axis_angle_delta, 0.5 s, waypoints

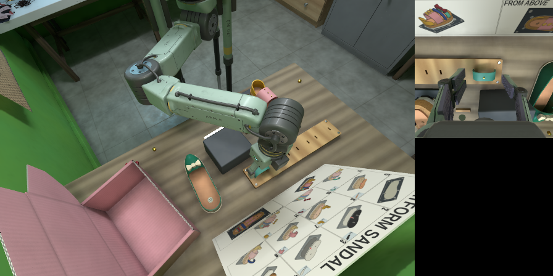R 771 51 863, 0 0 -100, 28 -96 0, 75. Base. Camera 945 -100 1441, -48 2 -88, 24 96 -11

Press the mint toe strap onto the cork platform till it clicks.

position: 0.0 0.0 -2.9; rotation: 0.34 -0.94 0.00 0.1
base: 0.0 0.0 0.0
